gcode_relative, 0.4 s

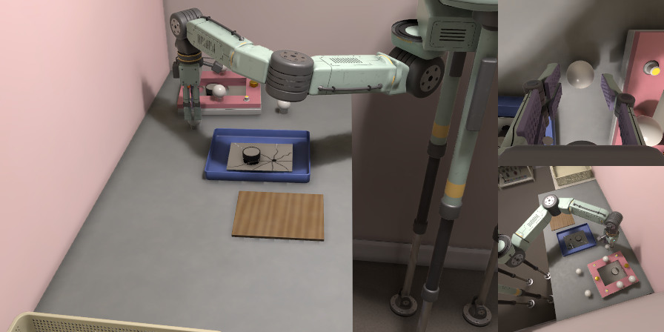R 795 -28 61, 0 0 -100, 12 -99 0, 51. Base. Camera 433 1373 860, 12 -81 -57, -99 -14 -2

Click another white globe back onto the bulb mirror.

G91 G1 X-0.2 Y0.0 Z-26.3
